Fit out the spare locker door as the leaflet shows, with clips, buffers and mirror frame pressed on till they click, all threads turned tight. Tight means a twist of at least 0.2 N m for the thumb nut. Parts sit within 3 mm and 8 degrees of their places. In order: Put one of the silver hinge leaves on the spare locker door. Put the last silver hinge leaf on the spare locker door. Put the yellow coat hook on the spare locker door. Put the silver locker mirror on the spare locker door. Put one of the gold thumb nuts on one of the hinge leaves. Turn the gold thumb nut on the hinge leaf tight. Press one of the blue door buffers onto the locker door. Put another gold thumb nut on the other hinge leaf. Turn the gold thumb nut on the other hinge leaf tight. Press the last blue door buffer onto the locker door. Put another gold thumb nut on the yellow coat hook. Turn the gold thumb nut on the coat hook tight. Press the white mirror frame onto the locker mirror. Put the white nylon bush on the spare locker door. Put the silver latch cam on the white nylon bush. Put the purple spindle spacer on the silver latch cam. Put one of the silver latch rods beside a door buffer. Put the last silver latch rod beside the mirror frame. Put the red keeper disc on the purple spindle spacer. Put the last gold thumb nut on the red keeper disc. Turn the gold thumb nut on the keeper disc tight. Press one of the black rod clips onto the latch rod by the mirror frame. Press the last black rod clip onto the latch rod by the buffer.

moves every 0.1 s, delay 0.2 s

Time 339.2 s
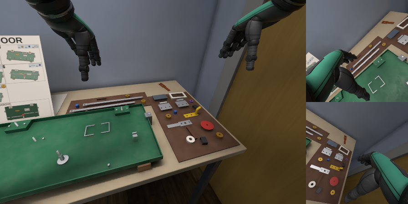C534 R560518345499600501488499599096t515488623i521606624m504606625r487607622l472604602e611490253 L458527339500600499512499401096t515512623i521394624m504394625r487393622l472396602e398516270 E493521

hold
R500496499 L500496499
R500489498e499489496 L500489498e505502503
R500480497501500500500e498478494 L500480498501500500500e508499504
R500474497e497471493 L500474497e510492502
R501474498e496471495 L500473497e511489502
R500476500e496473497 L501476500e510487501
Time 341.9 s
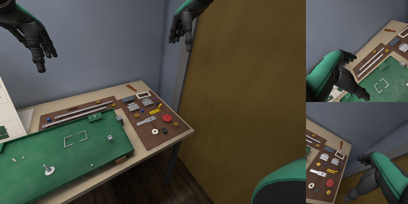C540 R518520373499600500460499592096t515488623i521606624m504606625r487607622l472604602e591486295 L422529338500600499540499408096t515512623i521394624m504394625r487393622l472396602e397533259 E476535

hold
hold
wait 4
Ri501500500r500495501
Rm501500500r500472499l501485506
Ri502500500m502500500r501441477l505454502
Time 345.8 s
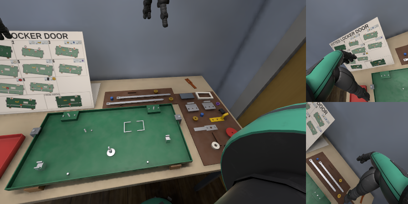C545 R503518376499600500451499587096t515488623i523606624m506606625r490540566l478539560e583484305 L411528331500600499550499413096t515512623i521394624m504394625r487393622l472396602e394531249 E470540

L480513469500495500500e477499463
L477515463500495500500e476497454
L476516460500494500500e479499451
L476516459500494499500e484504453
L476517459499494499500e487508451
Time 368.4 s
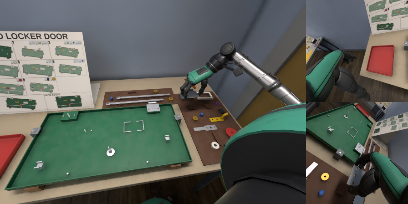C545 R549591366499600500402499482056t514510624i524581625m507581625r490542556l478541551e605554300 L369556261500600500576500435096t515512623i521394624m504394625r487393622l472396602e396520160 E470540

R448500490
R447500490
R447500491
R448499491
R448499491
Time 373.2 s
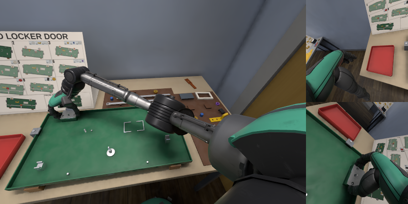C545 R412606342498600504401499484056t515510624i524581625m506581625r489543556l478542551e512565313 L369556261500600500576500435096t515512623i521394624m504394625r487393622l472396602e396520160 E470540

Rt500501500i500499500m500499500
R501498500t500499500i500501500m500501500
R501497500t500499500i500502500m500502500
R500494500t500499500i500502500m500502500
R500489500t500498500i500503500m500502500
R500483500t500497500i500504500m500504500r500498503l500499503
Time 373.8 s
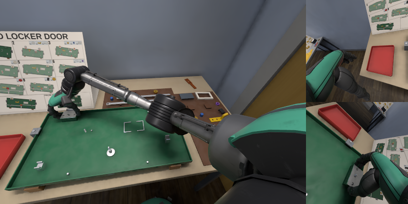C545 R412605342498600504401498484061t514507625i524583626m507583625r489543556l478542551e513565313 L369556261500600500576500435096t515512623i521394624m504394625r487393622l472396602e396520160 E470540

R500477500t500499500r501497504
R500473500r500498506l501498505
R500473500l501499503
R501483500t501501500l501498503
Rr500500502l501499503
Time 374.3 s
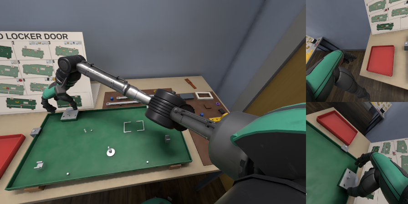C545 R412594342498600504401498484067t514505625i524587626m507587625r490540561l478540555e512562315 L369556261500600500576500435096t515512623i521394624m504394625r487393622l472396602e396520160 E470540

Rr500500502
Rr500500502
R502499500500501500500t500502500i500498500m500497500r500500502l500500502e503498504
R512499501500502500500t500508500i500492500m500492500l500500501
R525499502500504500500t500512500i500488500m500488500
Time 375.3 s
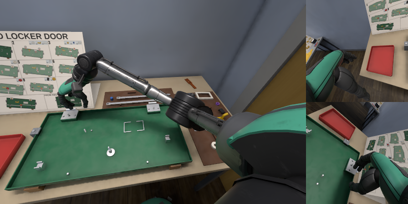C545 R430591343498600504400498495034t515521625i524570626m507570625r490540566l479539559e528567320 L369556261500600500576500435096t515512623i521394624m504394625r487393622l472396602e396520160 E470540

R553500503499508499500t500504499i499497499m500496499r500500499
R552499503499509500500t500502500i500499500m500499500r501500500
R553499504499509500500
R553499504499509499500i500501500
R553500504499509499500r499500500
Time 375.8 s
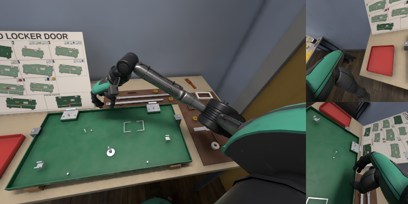C545 R458591345498600504401497512027t515525624i524568625m507567625r490540566l479539559e556573319 L369556261500600500576500435096t515512623i521394624m504394625r487393622l472396602e396520160 E470540

R553500503499508500500
R553500504499508500500
R553500504499509499500
R552499504499509499500
R546499503499508500500
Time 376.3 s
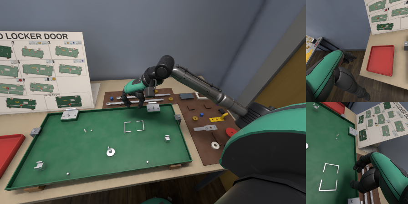C545 R487591347498600504404497527028t515525625i523568625m507568625r490540566l479539559e584569311 L369556261500600500576500435096t515512623i521394624m504394625r487393622l472396602e396520160 E470540

R539500503499507500500
R534500503499506499500e531450486
R528499502499504499500e521475484
R525499501499503500500e511512478
R526500501499504500500e506530474
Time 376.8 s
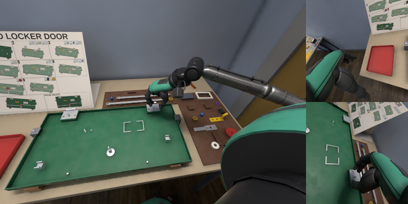C545 R509591349499600503408498540028t515525625i523568625m507568625r490540566l479539559e606548301 L369556261500600500576500435096t515512623i521394624m504394625r487393622l472396602e396520160 E470540

R527500502500505499500e505527474
R535500503500506499500e504527469
R546500503499508499500e503528462
R552500503499509499500e501525461
R554501503499509499500e500520463
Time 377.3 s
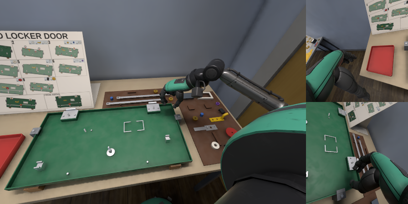C545 R526590349498600503412497548028t515525625i523568625m507568625r490540566l479539559e610559287 L369556261500600500576500435096t515512623i521394624m504394625r487393622l472396602e396520160 E470540

R554501503499509499500e499515467
R553500504499509499500
R553500504499508499500
R553501503499508500500
R553501503499509500500
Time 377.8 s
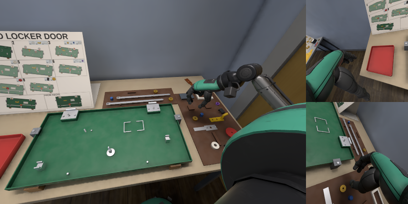C545 R554590351499600502422498562028t515525625i523568625m507568625r490540566l479539559e610569268 L369556261500600500576500435096t515512623i521394624m504394625r487393622l472396602e396520160 E470540

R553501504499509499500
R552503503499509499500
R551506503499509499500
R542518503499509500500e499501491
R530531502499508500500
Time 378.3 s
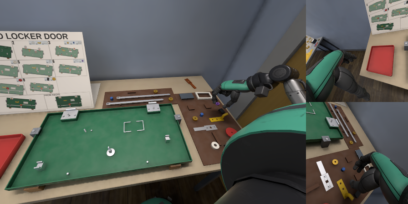C545 R583591353499600501433498574028t515525625i523568625m507568625r490540566l479539559e609572260 L369556261500600500576500435096t515512623i521394624m504394625r487393622l472396602e396520160 E470540

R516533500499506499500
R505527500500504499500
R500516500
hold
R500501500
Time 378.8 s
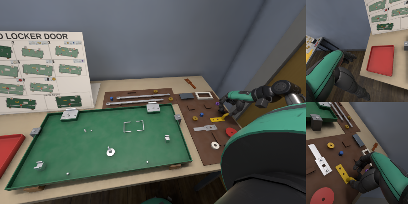C545 R594605354499600500442500581028t515525625i523568625m507568625r490540566l479539559e607574255 L369556261500600500576500435096t515512623i521394624m504394625r487393622l472396602e396520160 E470540

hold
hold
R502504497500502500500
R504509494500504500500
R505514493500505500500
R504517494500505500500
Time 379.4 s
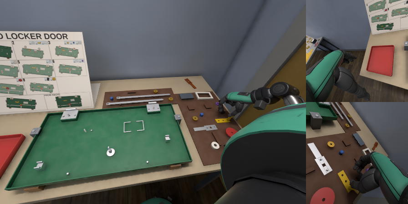C545 R594606353500600500443500582028t515525625i523568625m507568625r490540566l479539559e607575254 L369556261500600500576500435096t515512623i521394624m504394625r487393622l472396602e396520160 E470540

R503517496
R501514498
R500508499
hold
hold
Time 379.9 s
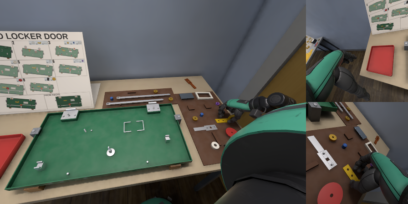C545 R596614351500600500448500585028t515525625i523568625m507568625r490540566l479539559e604577250 L369556261500600500576500435096t515512623i521394624m504394625r487393622l472396602e396520160 E470540

Rt500503500i500499500m500498500
Rt500506500i500496500m500495500
Rm500495500
Rt500505500i500496500m500495500
Rt500505500i500496500m500495500
Rt500505500i500496500m500495500
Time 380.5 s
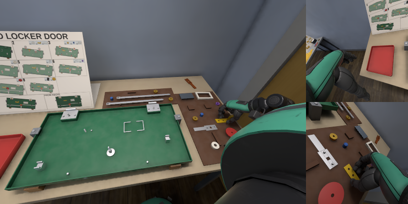C545 R596615351500600500448500585020t515530625i523565625m507564625r490540566l479539559e604578249 L369556261500600500576500435096t515512623i521394624m504394625r487393622l472396602e396520160 E470540

Rt499505500i500496500m500495500
Rt499505500i500496500m500494500
Rt500505500i500495500m500494500
Rt500506500i500495500m500495500
Ri500495500
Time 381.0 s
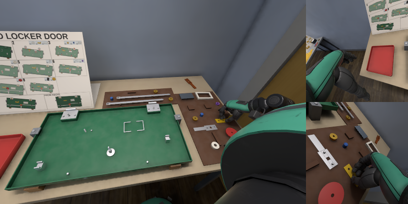C545 R596615351500600500448500585005t515537625i523559625m507556626r490540566l479539559e604578249 L369556261500600500576500435096t515512623i521394624m504394625r487393622l472396602e396520160 E470540

Ri500495500
Rt500504498i500499499m499497498
Rt501509497i499497499m499495498r500501498l500501499
Rt500506498i500499499m500497498r500500497l501500497
Rm500497499l501500498
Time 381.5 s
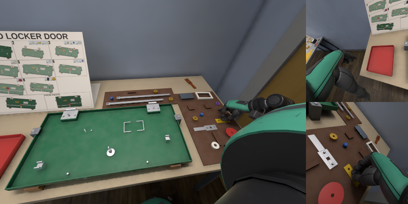C545 R596615351500600500448500585000t515542625i524552625m507552626r490540566l479539559e604578249 L369556261500600500576500435096t515512623i521394624m504394625r487393622l472396602e396520160 E470540

Rt500501499i500502500m500501499
Rt500491500i500509501m500509500r500500501l500500501
Rt500484500i501514501m500515500r500500502l500500502
Rt500484500i500513500m500514500
Rr500500502
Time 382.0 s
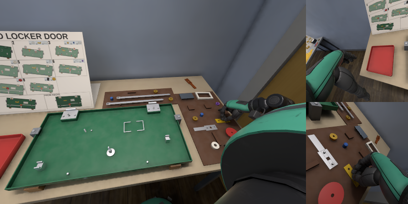C545 R596615351500600500448500585000t515541624i524556625m506554625r490540563l479539557e604578249 L369556261500600500576500435096t515512623i521394624m504394625r487393622l472396602e396520160 E470540

Rl500500501
hold
Rm500501500
hold
hold
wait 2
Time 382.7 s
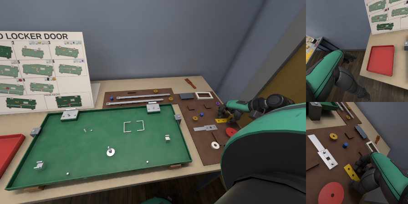C545 R596615351500600500448500585028t515525624i524569625m506569625r490540566l478539560e604578249 L369556261500600500576500435096t515512623i521394624m504394625r487393622l472396602e396520160 E470540

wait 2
R501500501
R503500501500501500500
R505500501
R507499500
R508499501
R509500501
R509500501
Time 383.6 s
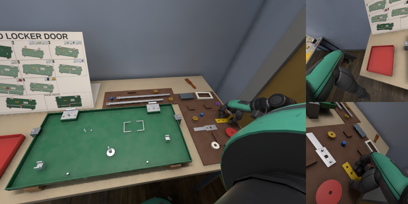C545 R599615351500600500449500586028t515525624i524569625m506569625r490540566l478539560e604577250 L369556261500600500576500435096t515512623i521394624m504394625r487393622l472396602e396520160 E470540

R507499501
R504499500
R502500500
hold
hold
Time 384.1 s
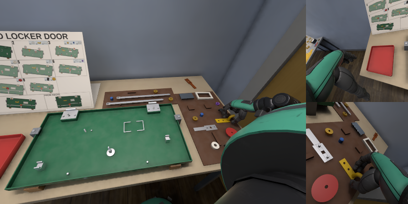C545 R602615351500600500449500586028t515525624i524569625m506569625r490540566l478539560e605577251 L369556261500600500576500435096t515512623i521394624m504394625r487393622l472396602e396520160 E470540

Rt500501500i500498500m500499500
Rt500504500i500495500m500495500
Ri500495500
Rt500503500i500495500m500495500
Rt500503500i500495500m500495500
Rt500503500i500495500m500495500
Rt499503500i500495500m500495500
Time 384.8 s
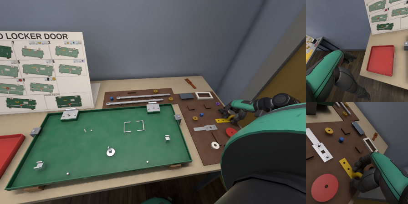C545 R602615352500600500449500586019t515529624i524563625m506564625r490540566l478539560e605577251 L369556261500600500576500435096t515512623i521394624m504394625r487393622l472396602e396520160 E470540

Rt499503500i500495500m500495500
Rt500503500i500494500m500495500
Rt500504500i500494500m500495500
Rt500501500i500498500m500499500
Rt501506498i499498498m500498498r500501499l501500499
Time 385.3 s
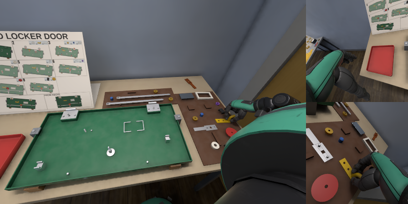C545 R602615352500600500449500586007t515533624i524555626m507556626r490540566l478539560e605577251 L369556261500600500576500435096t515512623i521394624m504394625r487393622l472396602e396520160 E470540

Rt501511496i498496497m499495497r500500497l501500497
Rt501512496
Rt501509498r500500497l501500497
Rr500500497
Rr500500497l501500498
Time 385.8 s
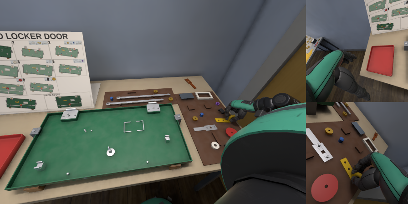C545 R602615352500600500449500586004t515536624i523554625m506555625r490540564l479539557e605577251 L369556261500600500576500435096t515512623i521394624m504394625r487393622l472396602e396520160 E470540

Rt500509497r500500497l500500498
hold
R500499500r500501497l500501498
R500492500
R500482500
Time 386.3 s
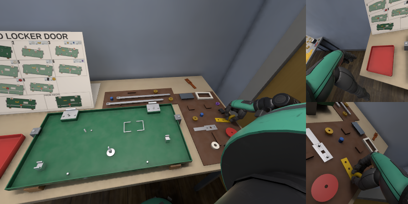C545 R602615352500600500449500586003t515536624i523554625m506555625r490540559l479539554e605577251 L369556261500600500576500435096t515512623i521394624m504394625r487393622l472396602e396520160 E470540

R500469500m500494497r500501499l500501499
R500457500500499500500
R492452499500498500500t500509497r500501499l500501499
R482454497t500511496i499495498m500493497r499501499l500501499
R467467495499498500500t500513495i499494498
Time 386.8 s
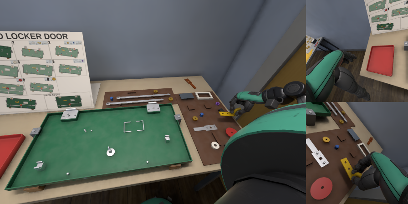C545 R602599351500600501448499585003t515536624i523554625m506555625r490541557l478541552e607574252 L369556261500600500576500435096t515512623i521394624m504394625r487393622l472396602e396520160 E470540

R454483493m499492496r500501499e502497500
R447495492500498501500r500501499e500500498
R446499491500498501500e499501499
R446500491500498501500
R446499492
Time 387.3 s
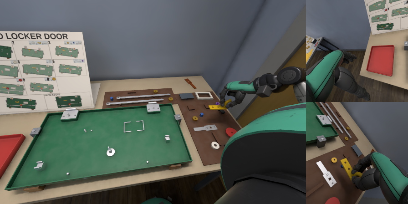C545 R580588348500600500445500584002t515537623i524553625m505555625r490543556l478542551e609572254 L369556261500600500576500435096t515512623i521394624m504394625r487393622l472396602e396520160 E470540

R446500492500498501500
R445500492
R445500491500498500500
R446500491500498500500
R446499492500498501500e505486537
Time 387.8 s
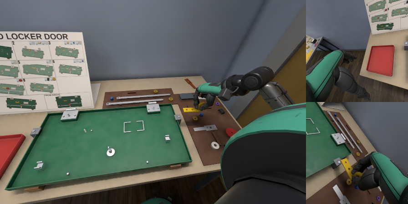C545 R550588344499600500443500582002t515537623i524553625m505555625r490543556l478542551e609572259 L369556261500600500576500435096t515512623i521394624m504394625r487393622l472396602e396520160 E470540

R455499495500498501500e504484537
R476500498e502490521
hold
hold
hold
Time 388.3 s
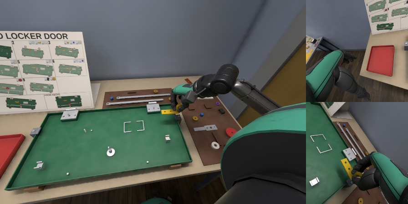C545 R529588341500600500440500580002t515537623i524553625m505555625r490543556l478542551e612565276 L369556261500600500576500435096t515512623i521394624m504394625r487393622l472396602e396520160 E470540

R489499501
R475499502
R463499503500499501500
R456499502500498501500t499511496m500491495
R464500500e492447548
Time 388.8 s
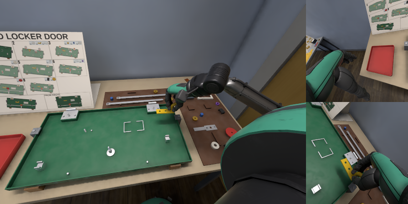C545 R522588341499600500440499580002t515537623i524553625m505555625r490543556l478542551e611562282 L369556261500600500576500435096t515512623i521394624m504394625r487393622l472396602e396520160 E470540

R478500500e493467528
R483499499e488498517
R483499498e484519513
R482500498e482529511
R481500498500499500500e479531510
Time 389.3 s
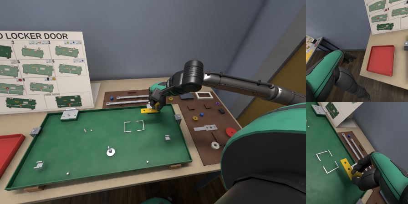C545 R507587341499600500439499579002t514536623i524553625m506555625r490543556l478542551e607545302 L369556261500600500576500435096t515512623i521394624m504394625r487393622l472396602e396520160 E470540

R470499495501499500500
R456499490501498501500
R447500487
R446499487501498500500
R446499487501498500500
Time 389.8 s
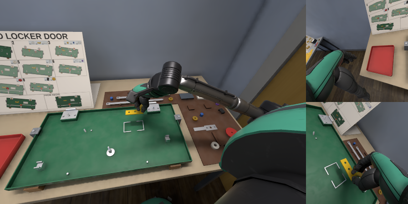C545 R490587338498600500437498578002t514536623i524552625m506555625r490543556l478542551e590564309 L369556261500600500576500435096t515512623i521394624m504394625r487393622l472396602e396520160 E470540

R447499487
R448500487500498501500
R448502487
R455512489501498501500
R464524491e475505496
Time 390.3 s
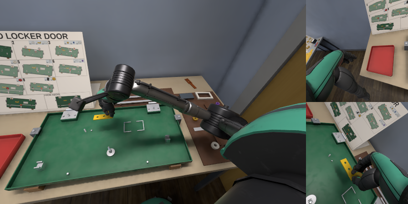C545 R461587331498600500434498575002t514536623i524552625m506555625r490543556l478542551e558576316 L369556261500600500576500435096t515512623i521394624m504394625r487393622l472396602e396520160 E470540

R479528495500499501500
R493526498
R500518500
hold
R501501500
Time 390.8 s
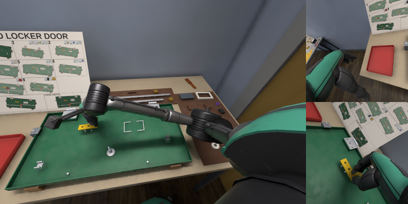C545 R447599327498600501433498574002t514536623i524552625m506555625r490543556l478542551e546579315 L369556261500600500576500435096t515512623i521394624m504394625r487393622l472396602e396520160 E470540

hold
hold
R501503500502500503500
R502507500504501506500
R502507500504501506500
R501505500
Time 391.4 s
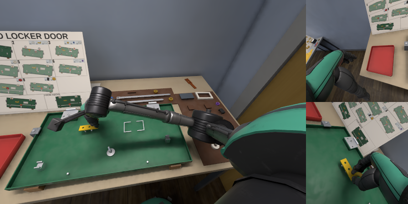C545 R447600327496600502433496574002t514536623i524552625m506555625r490543556l478542551e548580314 L369556261500600500576500435096t515512623i521394624m504394625r487393622l472396602e396520160 E470540

R500505500
R500507499
hold
hold
R500500501
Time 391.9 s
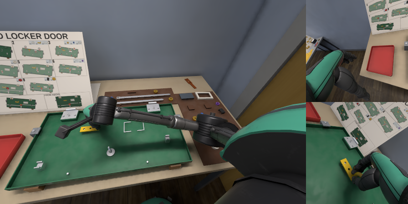C545 R447604328491599505434490574002t514536623i524552625m506555625r490543556l478542551e551582312 L369556261500600500576500435096t515512623i521394624m504394625r487393622l472396602e396520160 E470540

hold
R500500500
R500503499
R501508499501500500500
R501508500
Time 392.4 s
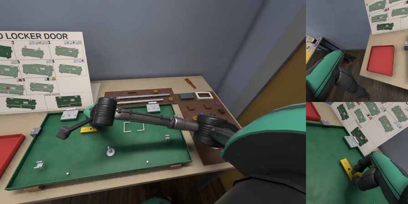C545 R447605328491599505434490574002t514536623i524552625m506555625r490543556l478542551e551582312 L369556261500600500576500435096t515512623i521394624m504394625r487393622l472396602e396520160 E470540

hold
hold
hold
Rt499507498i499497499m500494497
Rt500501500i500499500m500499500
Rt500499500i500501500m500501500
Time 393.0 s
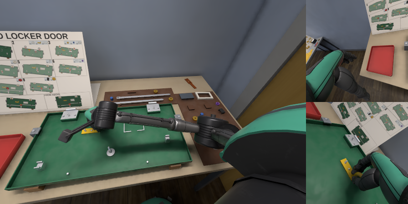C545 R448607328491599506434489574002t514536623i524552625m506555625r490543556l478542551e552583311 L369556261500600500576500435096t515512623i521394624m504394625r487393622l472396602e396520160 E470540

Rt500499500i500502500m500501500
Rt500498500i500502500m500502500
Rt500498500i500503500m500503500
Rt500492500i501511500m500510500r500499502l500499502
Rt500491500i500513500m500511500r500499504l500499503
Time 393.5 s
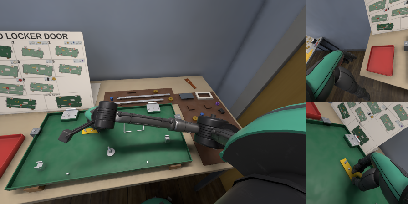C545 R448607328491599506434489574007t514534624i524555625m506557625r490543556l478542551e552583311 L369556261500600500576500435096t515512623i521394624m504394625r487393622l472396602e396520160 E470540

Rt501494500r500497505l501498506
Rt501498501r500499506l500499504
Rl500500503
Rr500501503l500500502
Rr500500502
